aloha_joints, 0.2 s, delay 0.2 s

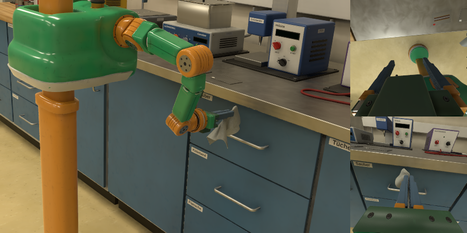R joints 45 87 -129 112 -87 -80 -26, 324 -322 800, 99 6 -8, 7 -100 1, 3. L joints 155 21 -131 58 -36 115 -153, 335 178 1099, 0 0 -100, 0 -100 0, 80. Torso joints 683. Camera -719 -1207 1265, 64 69 -34, 75 -66 6
[2.708, 0.374, -2.280, 1.014, -0.632, 2.010, -2.672, 1.00, 0.781, 1.517, -2.258, 1.960, -1.527, -1.402, -0.446, 0.04, 0.683]

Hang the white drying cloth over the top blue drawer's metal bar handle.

[2.707, 0.374, -2.280, 1.014, -0.631, 2.011, -2.672, 1.00, 0.757, 1.469, -2.261, 1.941, -1.439, -1.427, -0.471, 0.07, 0.683]
